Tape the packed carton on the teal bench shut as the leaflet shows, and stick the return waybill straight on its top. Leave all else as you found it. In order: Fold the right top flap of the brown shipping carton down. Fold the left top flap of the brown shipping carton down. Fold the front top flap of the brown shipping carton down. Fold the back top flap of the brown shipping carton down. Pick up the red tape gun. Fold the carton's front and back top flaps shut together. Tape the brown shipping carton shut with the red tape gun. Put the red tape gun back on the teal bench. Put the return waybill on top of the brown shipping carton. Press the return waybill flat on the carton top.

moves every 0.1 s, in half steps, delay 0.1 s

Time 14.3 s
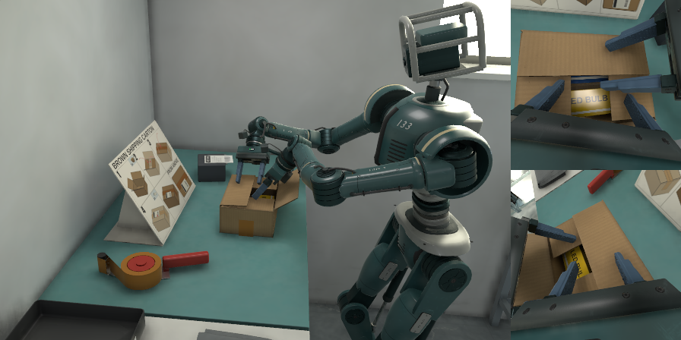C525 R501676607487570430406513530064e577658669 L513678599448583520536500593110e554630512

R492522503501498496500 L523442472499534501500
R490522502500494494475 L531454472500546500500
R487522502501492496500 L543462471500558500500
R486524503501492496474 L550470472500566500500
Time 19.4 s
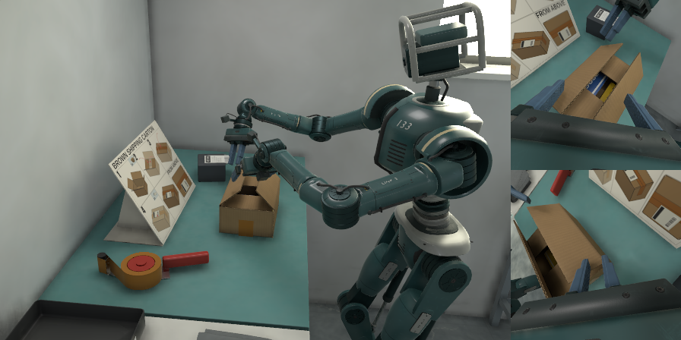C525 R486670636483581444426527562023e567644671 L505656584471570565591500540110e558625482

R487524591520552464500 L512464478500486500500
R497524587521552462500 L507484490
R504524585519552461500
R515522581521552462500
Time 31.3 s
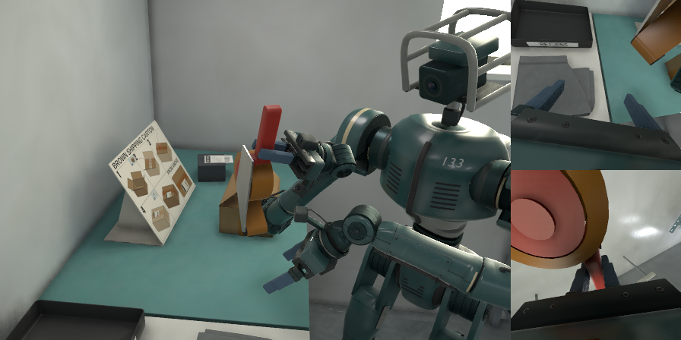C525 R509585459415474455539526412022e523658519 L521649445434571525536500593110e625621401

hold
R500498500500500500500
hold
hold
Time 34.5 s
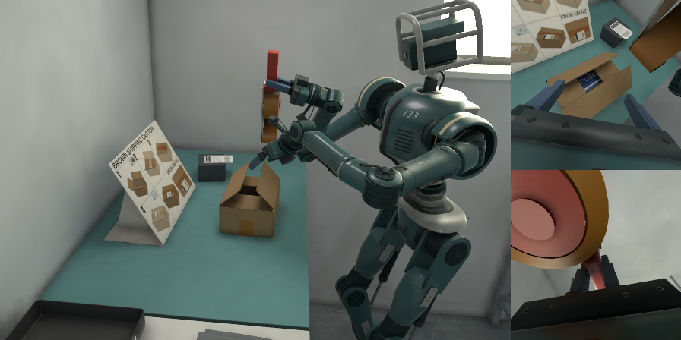C525 R513585605404474503490526404022e555658649 L515649587456571555578500563110e584621497

R487526520503500500500 L473524508501524501500
R480544536 L459536512503536503500
R478556548501502501500 L454540509503542503500
R479568556500502503500e557534598 L464536507503534503500
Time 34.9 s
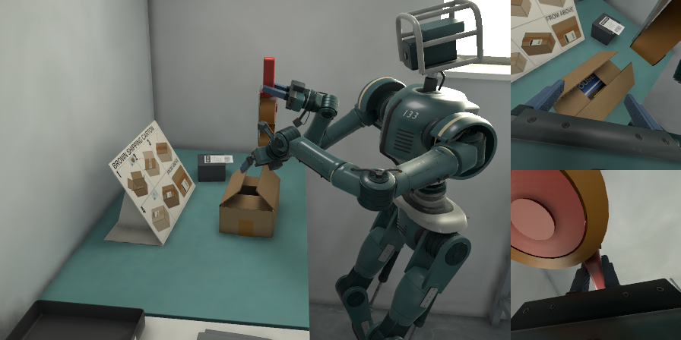C525 R509594612404474503490526404022e561664662 L507656589470570565591500542110e580627504

R479576565497502503500e570528607 L478534504503522503500
R485578567496502502500e577518603 L490544502
R490576564e577508594 L497558500
R497564554e565496581 L499562499
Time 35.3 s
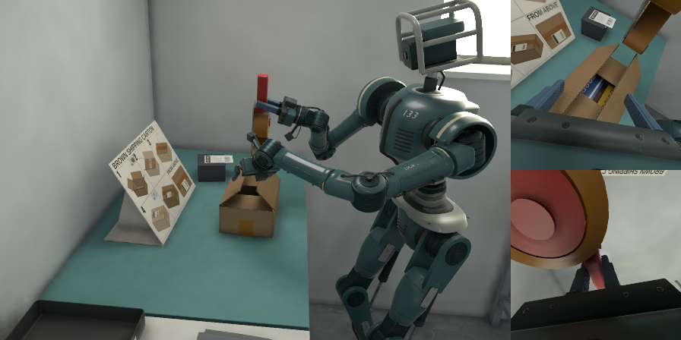C525 R505612627404472505489523403022e578668684 L505666590476568569595500532110e580633509

R498554541504500498500 L499556499
R498544526506500497500 L500548500500500500500
R499542513 L501546499
R499544501503500500500 L501542499
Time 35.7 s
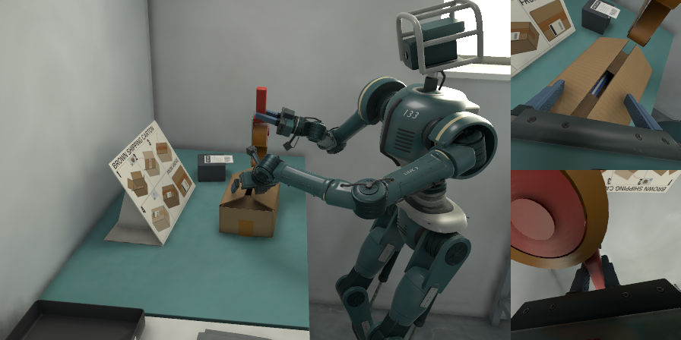C525 R505623634404473504489525404022e588667694 L504675590476567570595501532110e581637511

R498548493 L504538498
R498542490 L504530498
R498530490
R497516494e500502497
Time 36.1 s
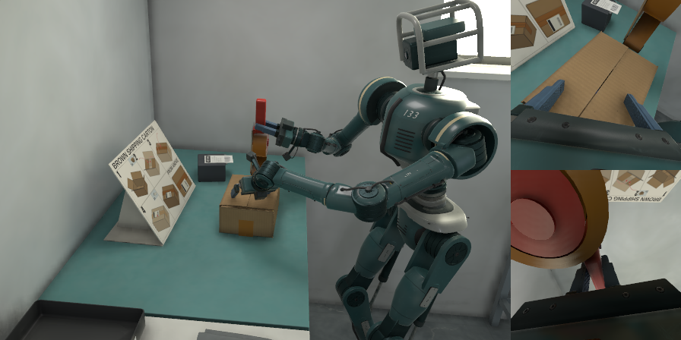C525 R505632632404473504489526404022e592670693 L504678590476567570595500532110e581639511

R497504497e496498502
Re496498502
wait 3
R497498500
R496498499
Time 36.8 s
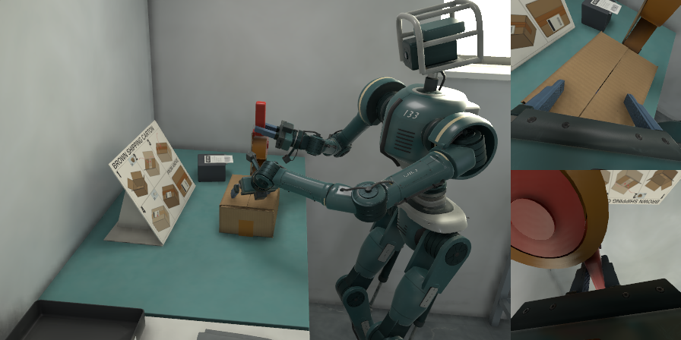C525 R505633632404473504489526404022e592670693 L504678590476567570595500532110e581639511

hold
hold
hold
R494512495503502497500
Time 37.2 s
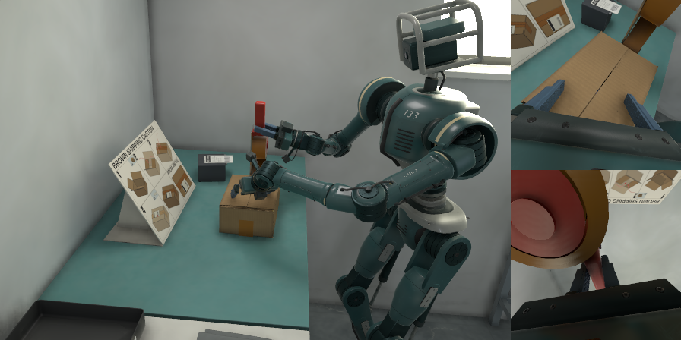C525 R505632631404473504489526404022e591670693 L504678590476567570595500532110e581639511

R491526489
R492530488504502498500
R494530489
R495522487
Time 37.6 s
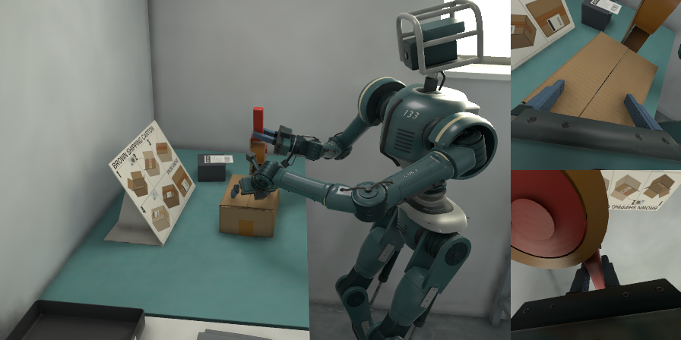C525 R503639629403475505488528405022e592672690 L504678590476567570595500532110e581639511

R496514483
R498506482
R496502483
R498500487
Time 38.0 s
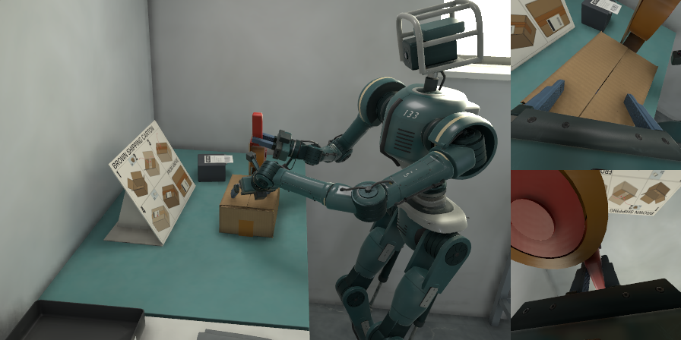C525 R503641627403475505487531406022e592674687 L504678590476567570595500532110e581639512

hold
R498500493492496500500
hold
hold
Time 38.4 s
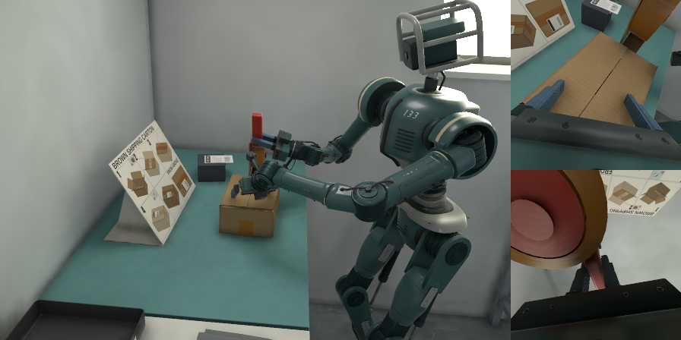C525 R503641626403475505487531406022e592674687 L504678590476567570595500532110e581639512

R498488490494498500500
R497476486497498500500e483498492
R498468485499496499500
R498468485499498499500
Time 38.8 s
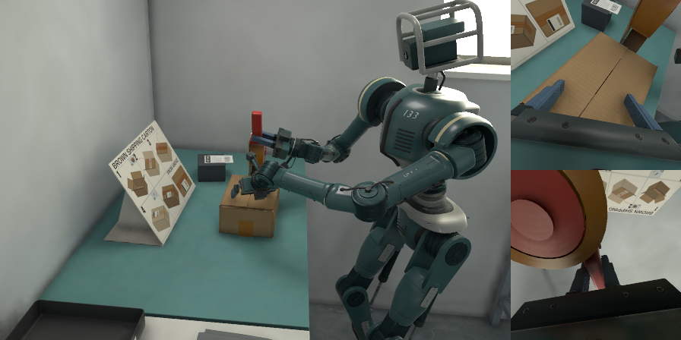C525 R503637624403475503489534407022e589673686 L504678590476567570595500532110e581639511

R498468482500500500500
R498472479501498501500
R498476479503498500500
R497478476503498500500
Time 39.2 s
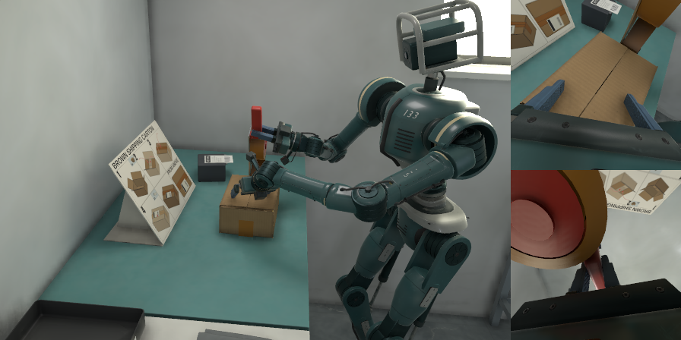C525 R502631621403476501489540409022e585673684 L504678590476567570595500532110e581639512

R497486470504500501500
R496494466506500500500
R493500464507500498500
R492502458504498498500 L501512499
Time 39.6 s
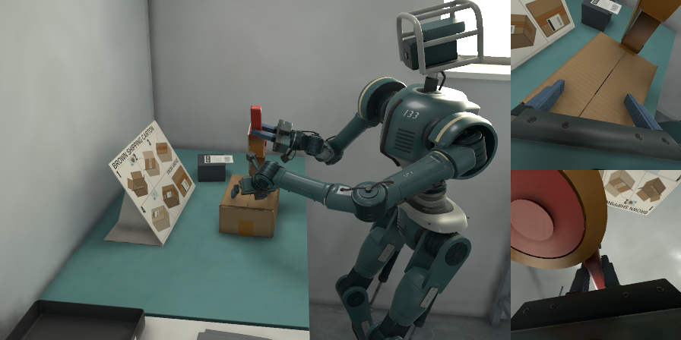C525 R502629615403476500488547413022e581673678 L504678590476567570595500532110e581639512

R493504451501498499500e481506461 L503492497
R493510448500498497500 L504466493
R493512451503498497500 L513436474497500500500
R495514452504498498500 L527424446497498500500
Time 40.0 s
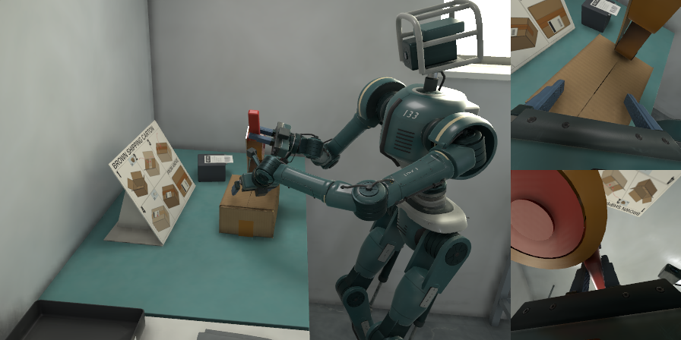C525 R500629604403477498489552415022e576674669 L506671587476568569595500533110e581635507

R495516449504500498500 L538430413497494500500
R493516448504500498500 L549444387497492497500
R493518445506500497500 L555454377496492496500
R493518445504498496500 L559456376494490497500
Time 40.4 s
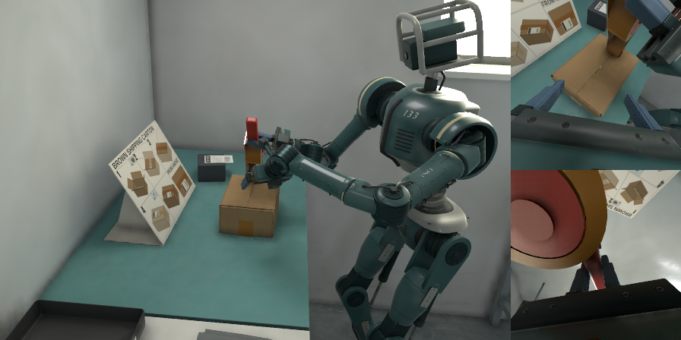C525 R499631593403477497489559420022e574675660 L516658565473571565592500538110e593629488

R495518446504498496500e490498458 L562454381494488497500
R493518448504500498500e491498459 L563452392496488496500
R492518449504500498500e492498458 L558442431494488495500
R493520448504498496500e495496458 L554432476493488496500
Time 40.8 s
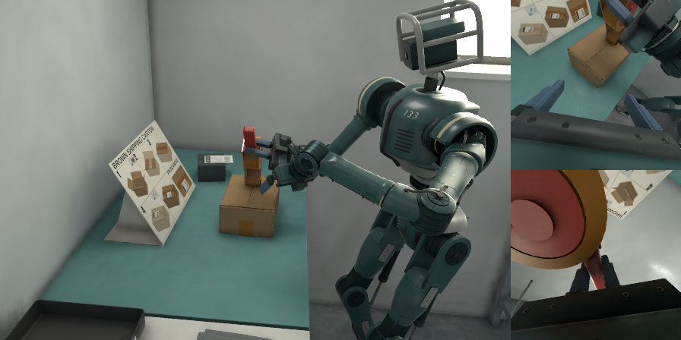C525 R498633581402479495490565425022e571674651 L529647543468574560588500547110e609623473

R493520448504500496500e497496456 L551422530493486496500
R495520446504500498500e497496456 L550414570493486493500
R493518448503500497500e498494458 L547418594493488493500
R493518448503498497500e498492458 L542426608493488493500
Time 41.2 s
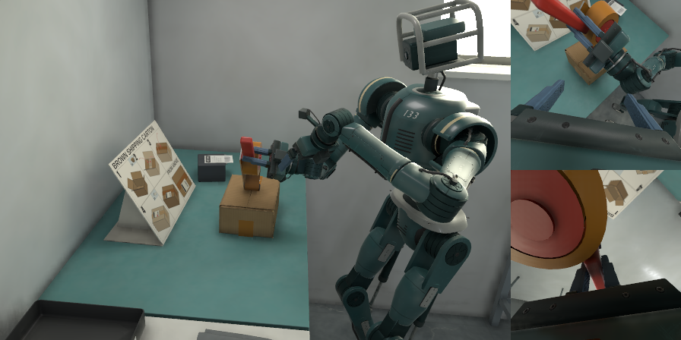C525 R496635570402480493491571430022e569672641 L540628555465578552583501556110e606611474

R493518448503498497500e498492458 L537442617493488493500
R493520448503500497500e498492458 L527462622493488493500
R493520448503500497500 L503490616493488493500
R493520448503498497500 L480514609494488492500
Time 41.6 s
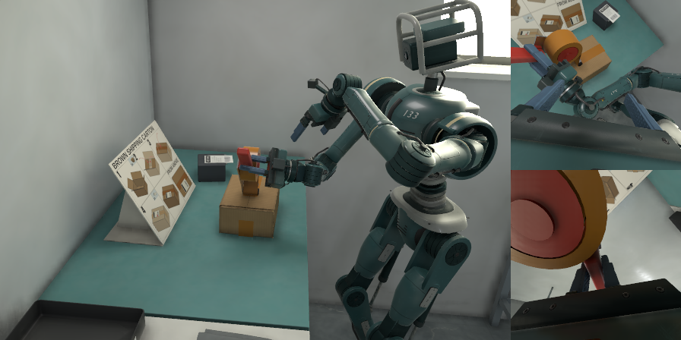C525 R495638558402482492491576436022e568670632 L545620581464583543577501563110e589598490

R493518448503498497500 L461530600495490493500
R495518446501500499500 L446542589496492496500
R495518446501500499500 L434554570496494496500
R493520448503500497500 L423566549497494494500
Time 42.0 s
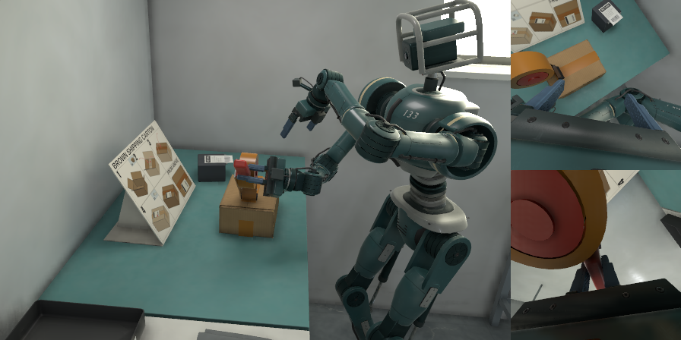C525 R494640547402483491492581442022e568666622 L535629601465586536573500568110e577597511

R493520451503500497500 L411584530
R495518452501498499500 L403600520499496499500
R495516463499498499500 L407612513499496499500
R498512479496500499500 L417620511
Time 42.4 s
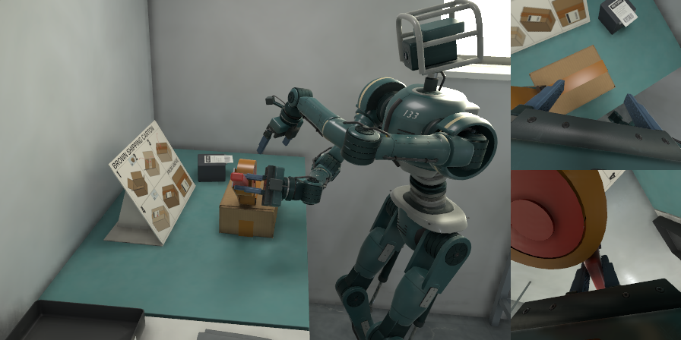C525 R493642537402484489492584447022e569661614 L516649607467588533571500571110e572607524

R497510492494500497500 L436620504500498500500
L458610502
L477588498
R500506503 L493564496
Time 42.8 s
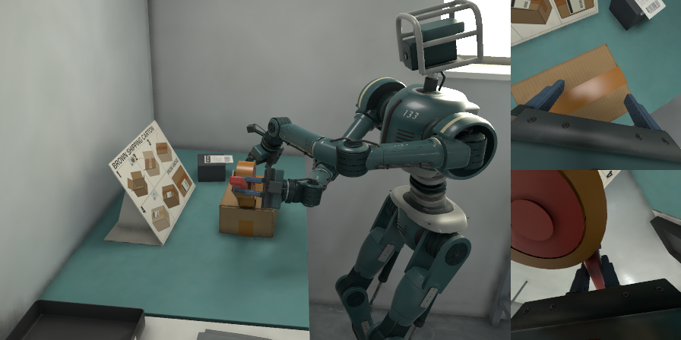C525 R492643536402485489493585448022e569661613 L506672608467589533570500571110e571620531

L497548494
L498542496
L499524499
hold
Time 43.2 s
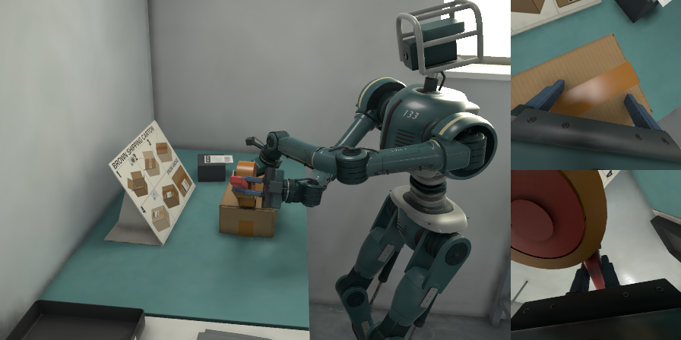C525 R493642535402485489493585447022e569661613 L506679608466588533570500571110e572623531

hold
Re497496500
R499508501e483486506
R499508501e471478508
R497510500e466472510
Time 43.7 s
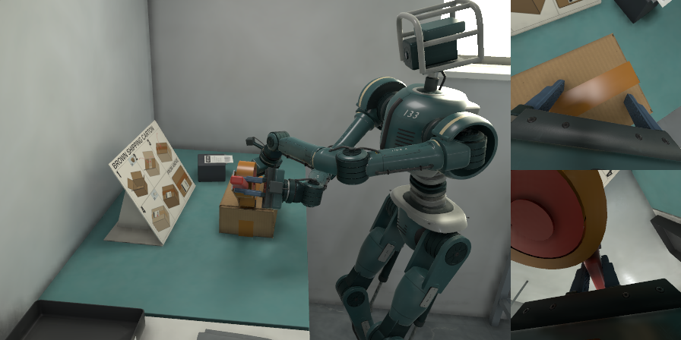C525 R493642535402485489493585447022e565658614 L506679608466588533570500571110e572623531

Re468468509
R497510503e471468508
R497512497494498497500e479472502
R495514487497498497500e494482486
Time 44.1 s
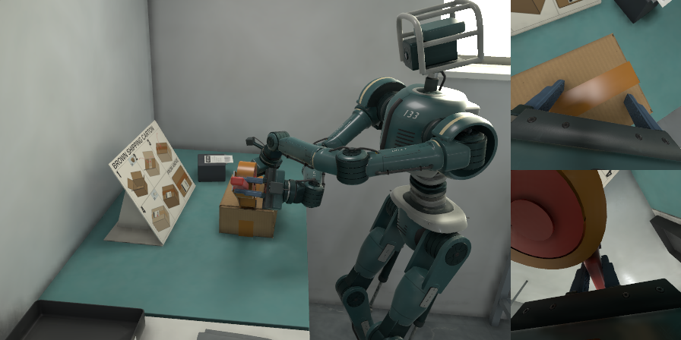C525 R493642535402485489492585448022e560652615 L506679608466588533570500571110e572623531

R493516478499500499500e509488473
R494516471501500499500
R494516471500500497500
R496518472501500499500
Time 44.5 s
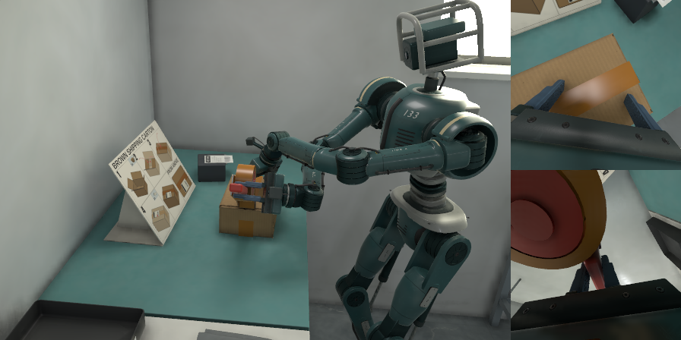C525 R492645530402486489494587450022e561648609 L506679608466588533570500571110e572623531

R496516475
R496518478506500500500
R498524485
R500526497
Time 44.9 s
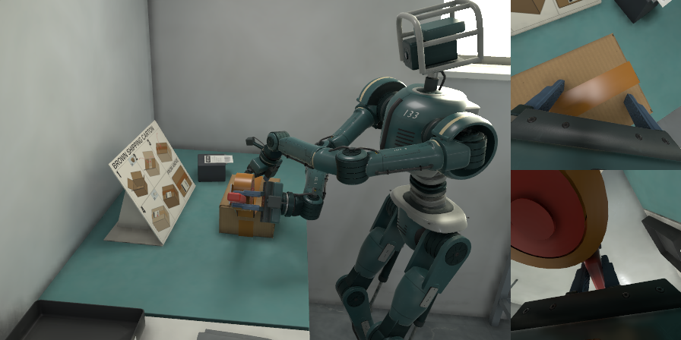C525 R491649524402486488494587451022e565646602 L506679608466588533570500571110e572623531

R499522507501500499500
R499510516499500499500
R500502521497500500500
R500500521
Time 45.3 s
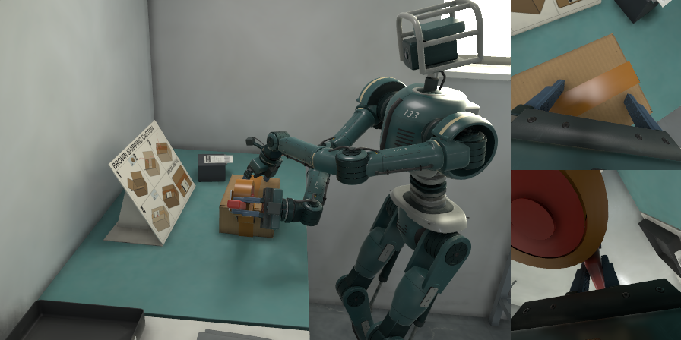C525 R492653526402487489494586450022e565649605 L506679608466588533570500571110e572623531

R501498517500500500500
hold
hold
hold
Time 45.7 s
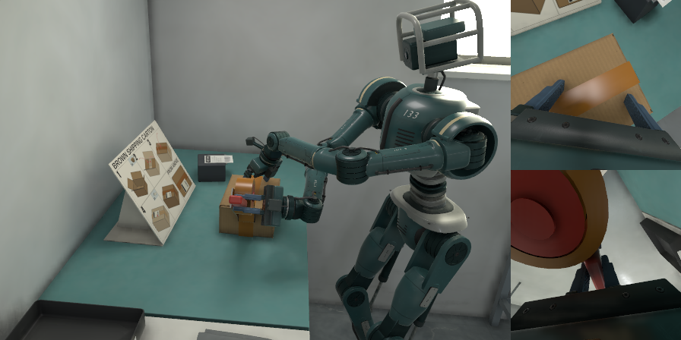C525 R492652529402486489494585448022e564650608 L506679608466588533570500571110e572623531

R498506509501500501500
R498512511
R498516514500502500500
R498518517497502500500
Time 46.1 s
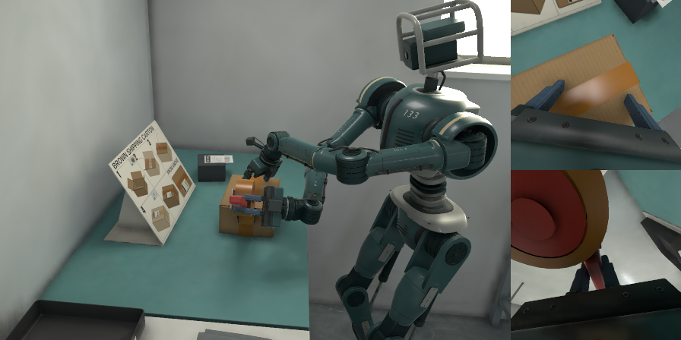C525 R492654530402485489494584446022e564651609 L506679608466588533570500571110e572623531

R498510520494502500500
R498498523492502500500
R498488526490502502500
R498484526490502502500
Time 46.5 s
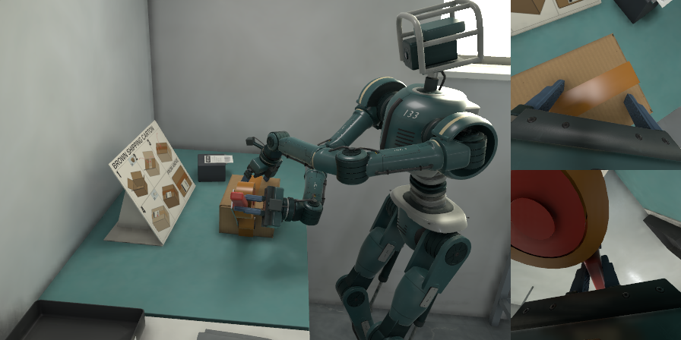C525 R493654534402483491493577437022e563653612 L506679608466588533570500571110e572623531

R498484526490500502500
R498484526490500502500
R497486524492502500500
R498486523493502502500
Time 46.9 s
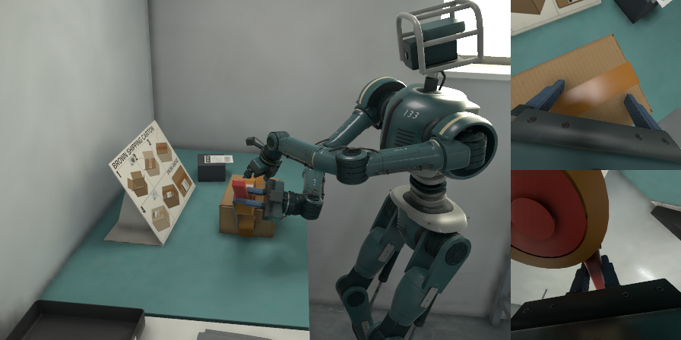C525 R493650539402481493492570429022e561655616 L506679608466588533570500571110e572623531

R500488521493500502500e488500519
R500488521493500502500e489502517
R500490521493502502500e492502515
R498490517493502502500
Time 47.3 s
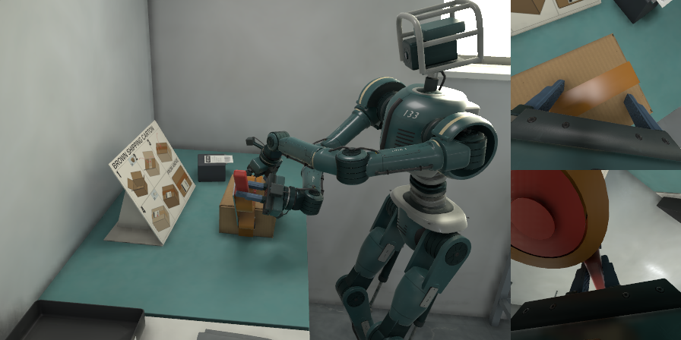C525 R494647542402479495491562422022e560655619 L506679608466588533570500571110e572623531

R496490502497502500500
R495488485
R496490472
R496496469
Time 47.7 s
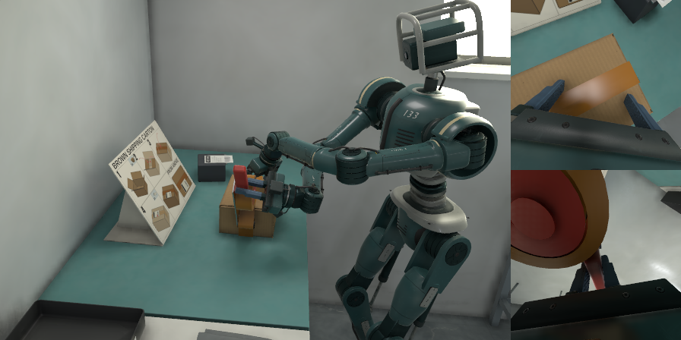C525 R493645540402479496490561421022e560654616 L506679608466588533570500571110e572623531

R498496479
hold
R499500501
R499500501500498500500
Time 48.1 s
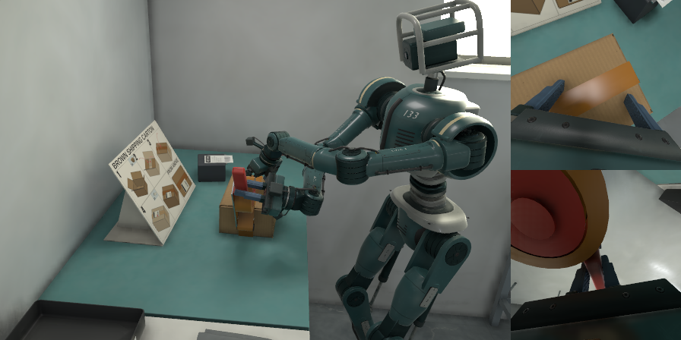C525 R493645537402479496490561421022e561652613 L506679608466588533570500571110e572623531

hold
hold
L499488499
L500456497
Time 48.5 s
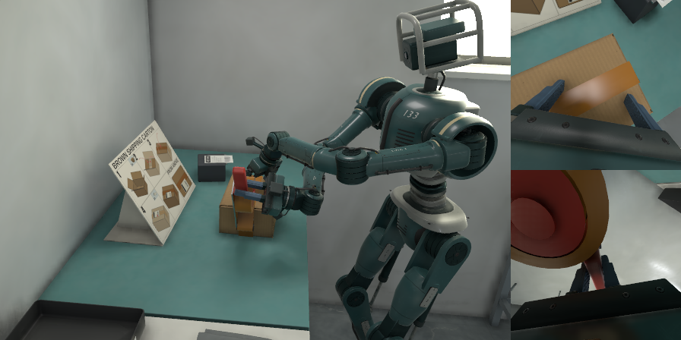C525 R493645538402479495491560421022e561653614 L506678608467588533570500571110e572623531

L507412493
L518386481
L529378462501504501500
R500498500 L537382444503504503500
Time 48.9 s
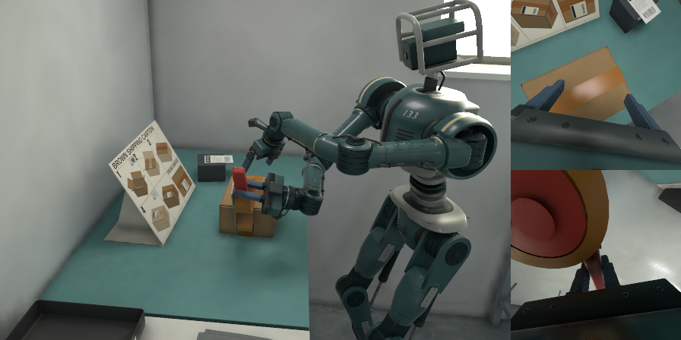C525 R493645538402479495491560421022e561653614 L509655603466588534571500570110e572611524

R500486500 L541386432503504503500
R500468500 L539390425503504503500
R500446500 L529394415503502503500
R500430500 L518398406504502504500
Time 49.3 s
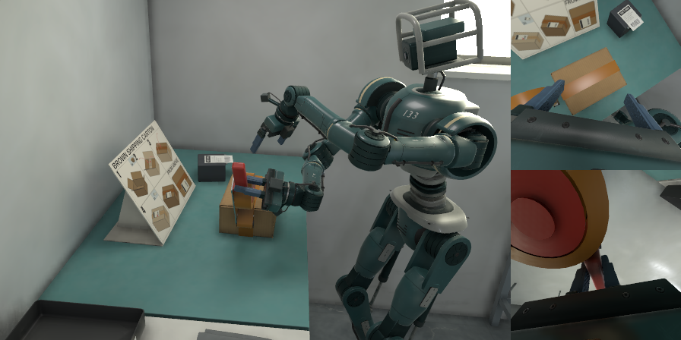C525 R493639538402479495491560421022e560651614 L517631587464586537572500569110e578601506

R500434500 L512406398504502504500
R500452500 L509416392506500505500
R500472500e490486499 L510434382507500507500
R500488500e494492500 L511454372509502508500
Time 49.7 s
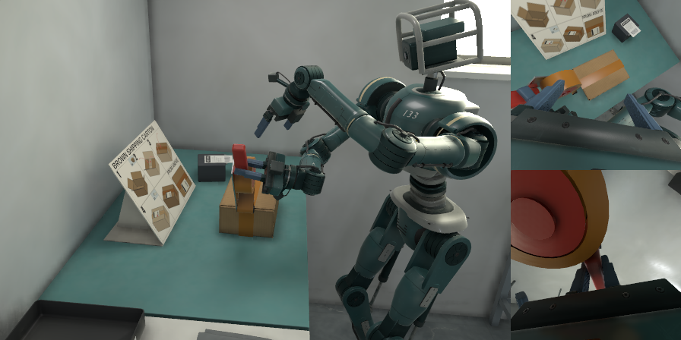C525 R493628538402479495491560421022e557647614 L519612563461582541572500569110e589597491

Re497496500 L517482369510504509500
R500498500501500501500 L522506369510506509500
L528524377512508511500
L527532390512510511500e581544444
